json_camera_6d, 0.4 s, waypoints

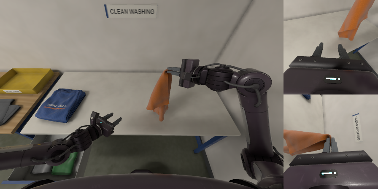R 136 -116 513, -57 -31 76, 0 -93 -37, 4. L -148 128 606, 44 -25 86, 86 39 -32, 50. Base. Head 0 50. Camera 1644, 0 -64 -77
{"right": {"position": [0.136, -0.116, 0.513], "rotation": [-0.823, 0.209, -0.528, 0.004, -0.927, -0.374], "gripper": 0.004}, "left": {"position": [-0.148, 0.128, 0.606], "rotation": [0.252, -0.888, -0.384, 0.864, 0.385, -0.324], "gripper": 0.050}, "base": [0.000, 0.000, 0.000], "head": [-0.001, 0.871]}

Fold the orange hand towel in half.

{"right": {"position": [0.133, -0.118, 0.514], "rotation": [-0.851, 0.195, -0.488, 0.001, -0.928, -0.373], "gripper": 0.000}, "left": {"position": [-0.144, 0.127, 0.606], "rotation": [0.237, -0.887, -0.397, 0.873, 0.374, -0.314], "gripper": 0.050}, "base": [0.000, 0.000, 0.000], "head": [-0.002, 0.871]}
